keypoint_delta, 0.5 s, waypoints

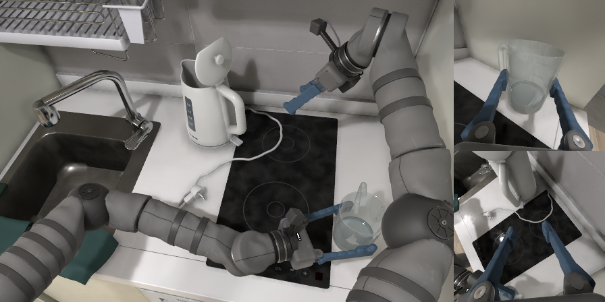R 119 606 606, -47 84 27, 61 9 79, 58. L 217 738 336, 96 13 25, 25 0 -97, 89. Camera 849, -7 79 61, 100 9 0

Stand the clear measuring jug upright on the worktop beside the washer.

R500500500500500501500500501 L531554485496501504506501484
